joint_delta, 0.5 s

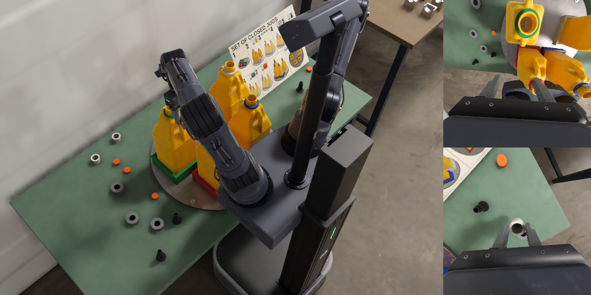R joints 58 38 -5 90 -11 34 -23, 273 -606 116, 0 0 -100, -53 -85 0, 36. L joints -21 7 -3 107 -15 80 26, 337 168 418, -14 -1 -99, 3 -100 1, 71. Torso joints 572. Base. Camera -463 774 1620, 42 -40 -81, -69 -72 0

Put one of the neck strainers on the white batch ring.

R313382451638458516669464 L614497422398462502294500
